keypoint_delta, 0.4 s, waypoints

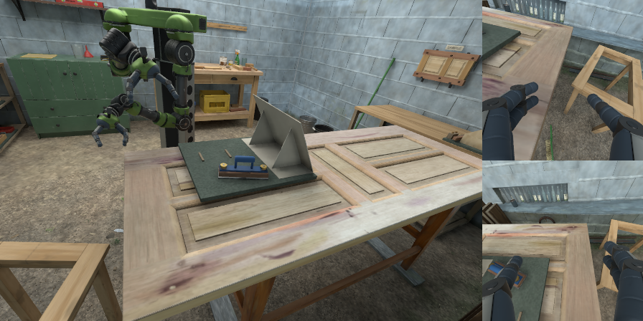R -265 213 729, 42 57 -70, -86 0 -51, 124, tips 0 -71 146, 12 70 147, -12 70 146. L -511 472 864, 42 52 -74, -85 -6 -53, 75, tips 0 47 146, 12 -45 147, -12 -45 147. Base. Camera 1373, 5 51 86, 100 -10 0

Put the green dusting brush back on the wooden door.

R500500500504500503497500498t500500500i500501500m500500500 L394462414411565529513553547t500524500i500475499m500475499 B500500500
